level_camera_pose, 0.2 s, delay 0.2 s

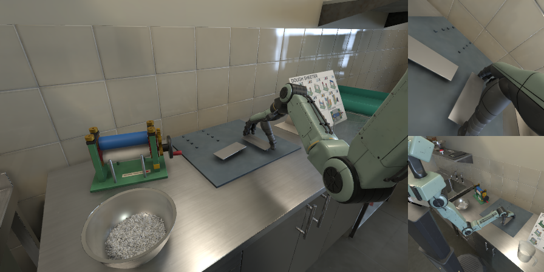R 237 411 775, 7 100 5, -54 0 84, 115, tips 20 -22 142, 28 136 144, 5 136 146, -16 125 146. Base. Camera 448, -1 45 89, 100 2 0
R559603444507600505446500584115t500500500i500500500m500500500r500500500 B500500500

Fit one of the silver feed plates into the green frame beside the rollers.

R559599444507600504446500584115t497509501i500485505m501489502
